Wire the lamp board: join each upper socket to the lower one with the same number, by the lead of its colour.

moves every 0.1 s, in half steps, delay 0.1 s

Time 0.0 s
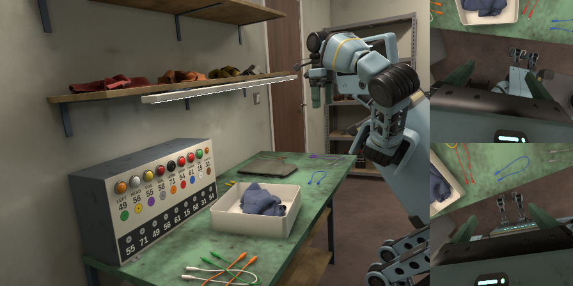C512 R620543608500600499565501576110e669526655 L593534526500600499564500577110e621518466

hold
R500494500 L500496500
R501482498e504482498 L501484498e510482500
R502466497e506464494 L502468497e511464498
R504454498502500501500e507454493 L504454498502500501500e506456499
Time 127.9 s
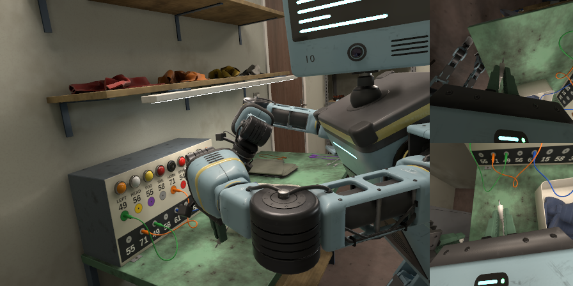C512 R494585473446582518532500595011e533534539 L495600430502599513455490589010e521551351

L502472465470552547500e506456492
L498468474476554549500e510460482
L498464484485554550500
R500500500 L502458494492554550500
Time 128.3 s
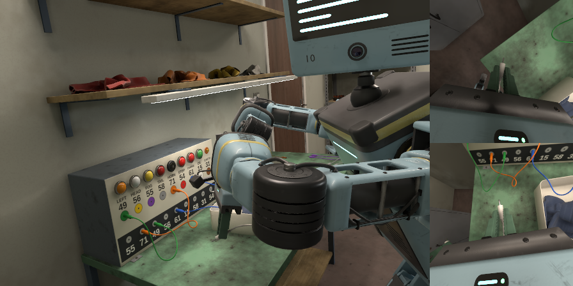C512 R494585473446582518532500595011e533534539 L495593424468595501495498600010e523543347

L503460502497550547500
L504462508504546541500
L506470509505534528500
L506482506505520518500
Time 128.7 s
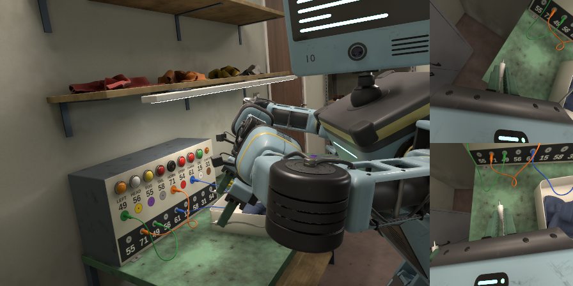C512 R494585473446582518532500595011e533534539 L496585425444581516528500596010e527541339

L502492504503510509500
hold
hold
hold
Re497514501
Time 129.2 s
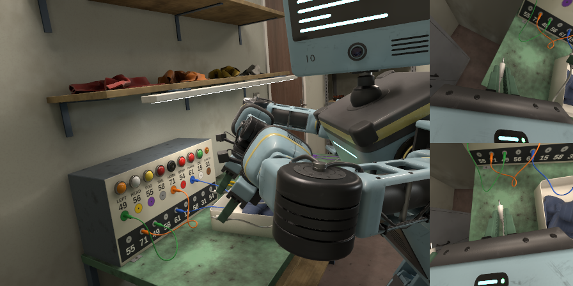C512 R494585473446582518532500595011e533534539 L496584425441578520533500595010e527541337

Re493538503
Re491560503
R499500502499500502500e491566499
Re492566497
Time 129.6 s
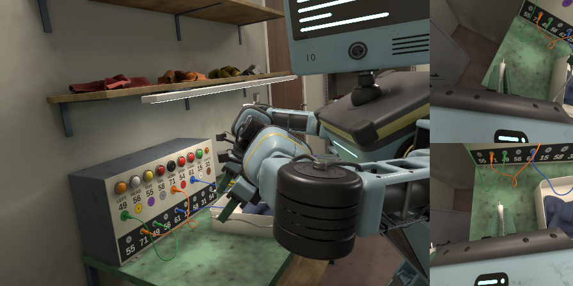C512 R494585473446582518532500595011e531545539 L496585425441578520532500595010e527542337

R500498500e493562493 Le503492499
Re495562489
Re497562486
R499500502e499548487
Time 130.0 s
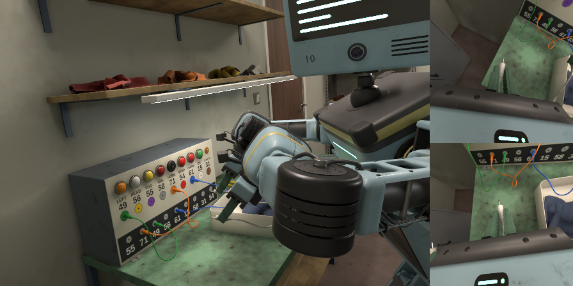C512 R494585473446582518532501595011e530558537 L496584425441578520532500595010e528540337

hold
hold
hold
B500499499
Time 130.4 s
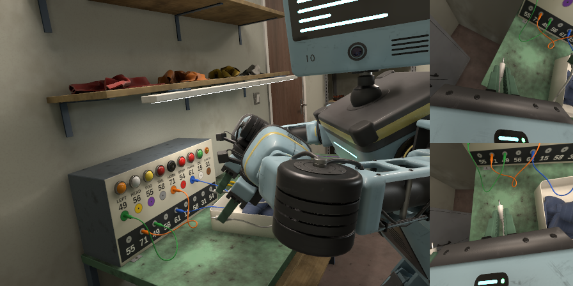C512 R494585473446582518532500595011e530561537 L496584425441578520532500595010e528540337

B501496498
B502491496
B502487493
B503482490
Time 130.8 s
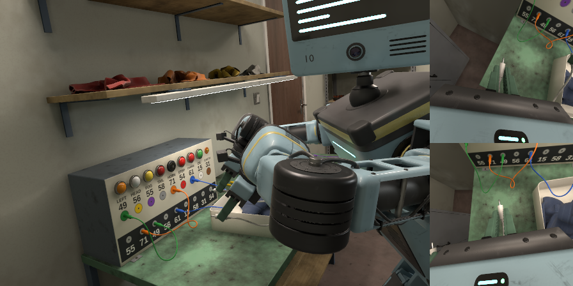C512 R494585478446582519533500594011e531561541 L496584430442578521534500594010e526540342

B503478488
B504474486
B504472484
B505469482
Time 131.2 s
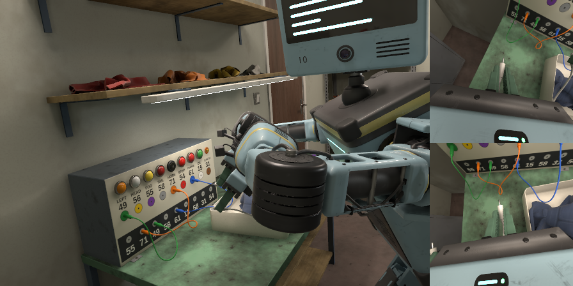C512 R495585494447582521537500593011e534561555 L494584446442578523537500593010e521540356

B505466481
B505464480
B506463480
B506462479
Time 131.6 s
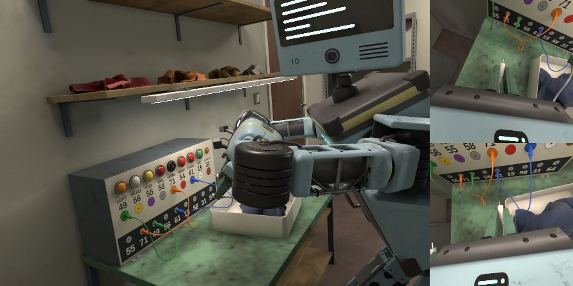C512 R497585516448582524542500591011e540561575 L494584469444578526543500590010e515540378

B506462479
B505462479
B505463479
B505464480
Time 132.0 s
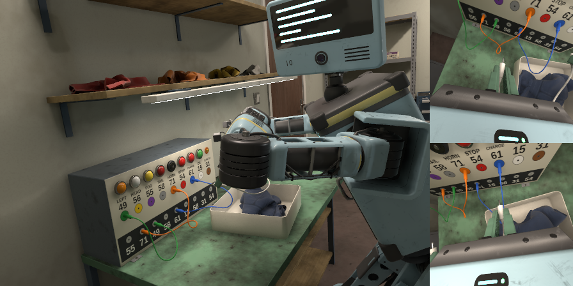C512 R501585540450582527548500588011e548561596 L495584493446578530548500587010e510540401

B505466481
B505469483
B505472485
B504475486
